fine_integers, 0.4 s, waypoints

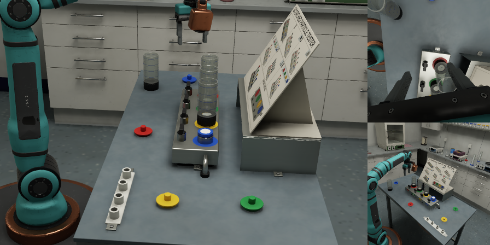R 388 440 238, 1 0 -100, 61 80 1, 78. Base. Camera 1331 -956 753, -51 74 -44, 81 58 2
38774,43990,23805,9989,29637,21,7764,0,0,0

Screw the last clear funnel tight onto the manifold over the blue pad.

23579,46410,21909,2718,31325,13,7764,2,6,1
